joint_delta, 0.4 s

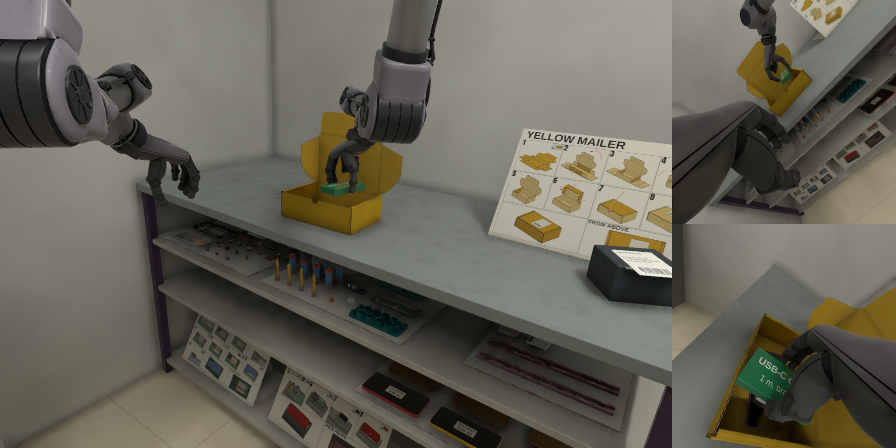R joints 10 -3 85 19 -65 -39, 516 -189 110, -1 0 -100, 82 57 -1, 50, tips 15 10 124, 23 75 125, 5 75 126, -12 42 56, -28 39 51. L joints -35 -2 129 32 -59 -62, 281 179 152, 24 -1 -97, -63 75 -17, 40, tips 15 -20 124, 23 -74 125, 5 -75 126, -13 -75 122, -34 -75 109. Torso joints 647. Base. Camera -586 -13 406, 93 -14 -34, -14 -99 3

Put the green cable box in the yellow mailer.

R619460327500530426485t501516499i499492499m500492499r500500500l500500500 L498500500502500499501t500500500i500500500m500500500r500500500l500500500
